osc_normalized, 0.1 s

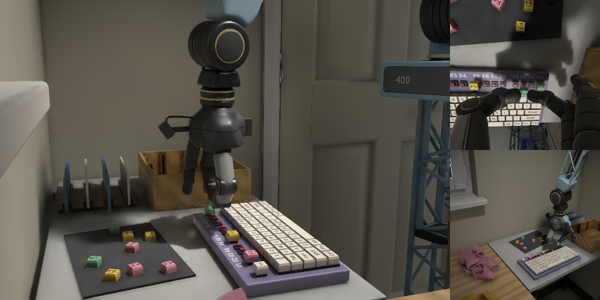R 625 -108 60, -1 -7 -100, -27 -96 7, 10, tips 0 -19 158, 30 97 176, 0 14 161, -30 94 176. Base. Camera 1053 587 306, -53 -82 -18, -84 54 0

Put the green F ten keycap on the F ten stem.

[-0.001, -0.003, -0.032, 0.000, 0.001, 0.004, 1.00, 0.000, 0.000, 0.000, 0.000, 0.000, 0.000, 0.000, 0.000, 0.000, 0.000, 0.000, 0.000, 0.000, 0.000, 0.000]
